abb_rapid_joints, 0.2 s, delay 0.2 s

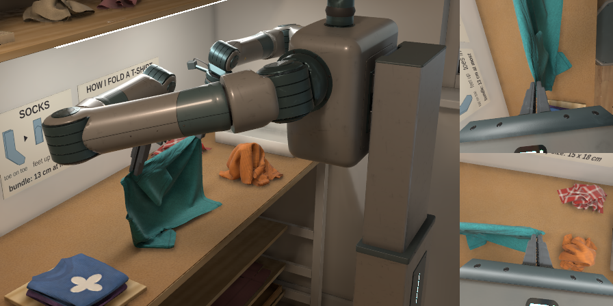R joints 77 41 -85 131 -118 93 87, 535 -160 211, 32 0 -95, 0 -100 0, 3. L joints 77 40 -84 131 -118 94 -2, 532 156 214, 32 0 -95, -95 0 -32, 4. Torso joints 796. Base. Camera -471 1395 892, 47 -80 -37, -87 -50 -1
T_ROB_R: MoveAbsJ [77.5,41.1,-84.6,130.5,-118.1,93.0,87.4], vmax, fine, tool0;
T_ROB_R: g_MoveTo 3.2;
T_ROB_L: MoveAbsJ [77.3,40.3,-84.0,131.0,-118.0,94.2,-1.8], vmax, fine, tool0;
T_ROB_L: g_MoveTo 4.0;
Set_torso [796.4];
Set_base [0.0,0.0,0.0];

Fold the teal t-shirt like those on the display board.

T_ROB_R: MoveAbsJ [75.6,39.1,-86.1,117.2,-116.5,86.9,78.0], vmax, fine, tool0;
T_ROB_R: g_MoveTo 6.2;
T_ROB_L: MoveAbsJ [74.6,38.6,-85.7,117.9,-117.3,87.6,-11.1], vmax, fine, tool0;
T_ROB_L: g_MoveTo 6.2;
Set_base [-0.1,0.0,0.0];
